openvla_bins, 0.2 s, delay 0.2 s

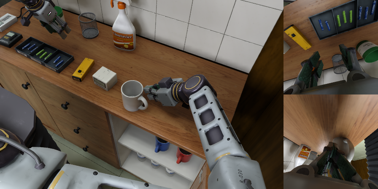R 32 -7 831, -56 1 83, -66 60 -46, 0. L -341 -267 938, 19 33 92, -85 -42 33, 61. Camera 1528, -1 -61 -79

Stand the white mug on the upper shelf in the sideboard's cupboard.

137 129 117 132 121 127 34 128 128 128 128 128 128 139
